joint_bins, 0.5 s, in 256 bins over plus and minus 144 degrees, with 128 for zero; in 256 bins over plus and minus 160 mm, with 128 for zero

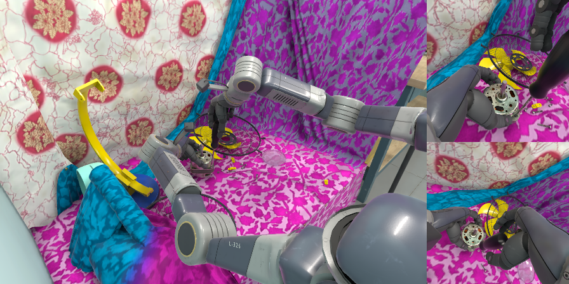R joints 9 73 -56 72 31 -96 71, 629 -48 184, 1 17 -98, 91 -42 -6, 47, tips 15 16 124, 24 77 125, 6 78 126, -10 40 66, -21 39 60. L joints 3 63 -33 28 77 -60 -14, 675 -16 61, -27 -59 -76, -91 43 0, 68, tips 15 -6 125, 24 -88 126, 6 -89 126, -11 -43 56, -22 -42 51. Torso joints 479. Camera 73 441 675, 61 -52 -59, -66 -75 -2

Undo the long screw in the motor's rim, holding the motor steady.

128 128 128 128 128 128 128 79 128 136 128 128 120 128 128 119 128 128 128 128 128 128 128 128 128 128 128 128 128 128 142 128 128 128 128 128 128 128 128 128 128 128 128 128 128 128 128
